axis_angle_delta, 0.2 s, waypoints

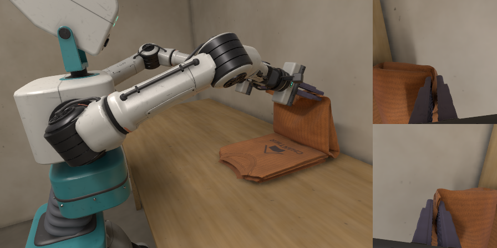R 795 -116 1055, 91 0 -42, -42 -1 -91, 8. L 795 101 1056, 91 -1 -42, 42 0 91, 8. Base. Camera 91 -731 1284, 32 89 -32, 92 -37 -10

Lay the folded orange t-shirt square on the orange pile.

right position: -1.6 0.0 -0.2; rotation: -0.03 1.00 -0.02 0.9; gripper: 0.5
left position: -1.6 0.0 -0.2; rotation: -0.34 0.91 0.25 0.9; gripper: 0.5
